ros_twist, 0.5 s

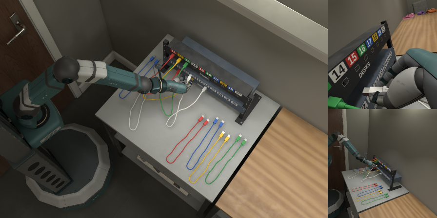R 697 -353 980, 84 14 -53, 17 -98 2, 3, tips 15 33 125, 16 57 126, 6 45 63. Base. Camera 111 -866 2480, 25 29 -92, 75 -67 -1

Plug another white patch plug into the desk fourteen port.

twist: {linear: {x: 0.032, y: 0.006, z: 0.048}, angular: {x: -0.04, y: 0.19, z: 0.09}}
gripper: {position: 0.000}
thumb: {thumb_x: 0.000, thumb_y: 0.000, thumb_z: 0.000}
index: {index_x: 0.000, index_y: 0.000, index_z: 0.000}
middle: {middle_x: 0.000, middle_y: 0.000, middle_z: 0.000}
cmd_vel: {linear: {x: 0.000, y: 0.000}, angular: {z: 0.000}}
